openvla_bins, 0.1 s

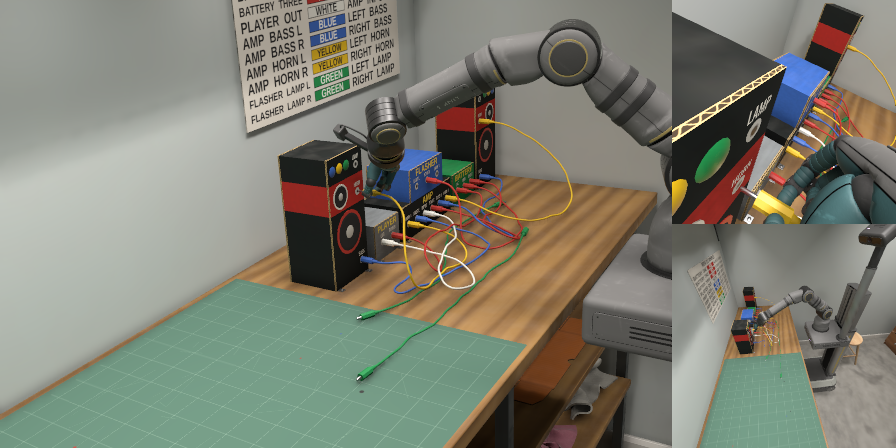R 69 -51 1530, -32 82 47, 53 -25 81, 3, tips 16 27 90, 16 47 92, 6 38 54. Base. Camera 664, -7 -93 -35

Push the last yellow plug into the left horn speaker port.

127 128 129 128 128 128 0 128 128 128 128 128 128 128 128 128 128 128 128
